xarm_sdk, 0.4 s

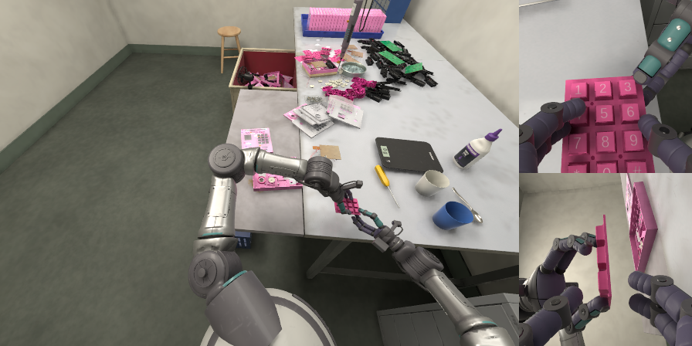R 405 70 88, 0 100 0, 0 0 -100, 26, tips 0 -19 96, 8 19 96, -8 19 96. L 404 110 99, 46 -47 -75, -78 -61 -9, 35, tips 0 25 96, 8 -17 96, -8 -25 97. Camera 28 57 611, 39 47 -79, 77 -64 0
right.set_servo_cartesian([405.2, 70.4, 88.1, -90.3, 0.2, 0.0])
right.set_gripper_position(269)
right.move_thumb(0.0, -19.1, 96.2)
right.move_index(7.6, 18.5, 96.3)
right.move_middle(-7.6, 18.5, 96.3)
left.set_servo_cartesian([403.5, 109.5, 99.0, -173.0, -40.8, -56.6])
left.set_gripper_position(357)
left.move_thumb(0.0, 25.0, 96.2)
left.move_index(7.6, -16.9, 96.5)
left.move_middle(-7.6, -25.4, 97.2)

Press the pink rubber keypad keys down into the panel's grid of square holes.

right.set_servo_cartesian([405.2, 81.5, 88.0, -90.3, 0.2, 0.0])
right.set_gripper_position(270)
right.move_thumb(0.0, -19.0, 96.4)
right.move_index(7.6, 18.0, 96.3)
right.move_middle(-7.6, 18.0, 96.3)
left.set_servo_cartesian([403.6, 109.6, 99.1, -172.9, -40.8, -56.5])
left.set_gripper_position(198)
left.move_thumb(0.0, 20.9, 95.9)
left.move_index(7.6, -16.5, 96.0)
left.move_middle(-7.6, -18.6, 96.2)
